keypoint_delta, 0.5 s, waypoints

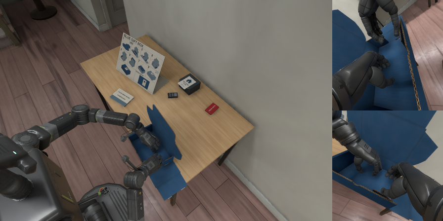R -96 1018 359, -8 92 37, 80 -16 58, 38, tips 15 21 124, 21 74 125, 4 74 126, -12 75 122, -28 77 109. L -113 1073 461, 4 100 4, -79 1 61, 40, tips 15 -20 125, 21 -74 126, 4 -74 125, -13 -74 122, -28 -76 110. Base. Camera 1091, -1 83 56, 100 1 0

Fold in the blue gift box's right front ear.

R539486480512507480494496509t502498500i500500500m500500500r500500500l500500500 L497518501515499487490499506t500493500i500500499m500500500r500500500l500500500 B500500500
